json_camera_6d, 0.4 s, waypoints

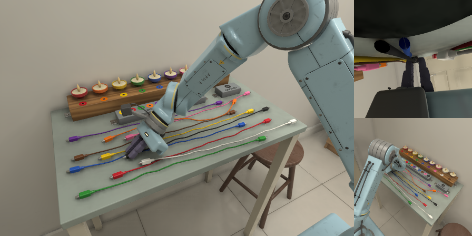R -127 90 607, -68 73 7, 51 53 -68, 11. Base. Camera 1244, 2 -80 -60
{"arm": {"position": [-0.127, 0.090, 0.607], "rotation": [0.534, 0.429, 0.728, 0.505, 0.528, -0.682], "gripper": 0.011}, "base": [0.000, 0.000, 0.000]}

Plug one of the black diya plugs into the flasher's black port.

{"arm": {"position": [-0.106, 0.019, 0.587], "rotation": [0.645, 0.178, 0.743, 0.563, 0.546, -0.620], "gripper": 0.000}, "base": [0.000, 0.000, 0.000]}
